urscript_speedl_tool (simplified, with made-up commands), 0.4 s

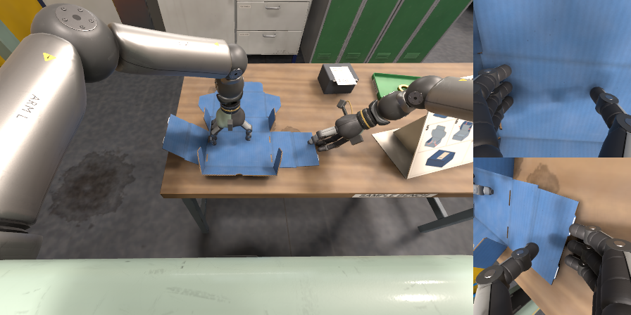R 276 575 426, -64 77 5, 74 60 30, 37, tips 0 -27 145, 23 30 148, 0 28 148, -23 23 146. L -20 590 460, 0 100 1, 100 0 -1, 102, tips 0 60 145, 23 -58 146, 0 -59 146, -23 -60 146. Base. Head -1 58. Camera 609, 0 85 53, 100 0 0

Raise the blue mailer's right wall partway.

right: speedl(in_tool([-0.002, -0.012, -0.010, -0.01, 0.56, -0.42]), a=5)
right: rq_move(186)
right: set_thumb([0.000, 0.000, 0.000])
right: set_index([0.000, -0.011, -0.002])
right: set_middle([0.000, -0.006, -0.002])
right: set_ring([0.000, 0.002, -0.001])
left: speedl(in_tool([0.000, 0.000, 0.000, 0.00, 0.00, 0.00]), a=5)
left: rq_move(56)
left: set_thumb([0.000, 0.000, 0.000])
left: set_index([0.000, 0.000, 0.000])
left: set_middle([0.000, 0.000, 0.000])
left: set_ring([0.000, 0.000, 0.000])
set_base([0.000, 0.000, 0.002])
set_head([0.00, 0.00])
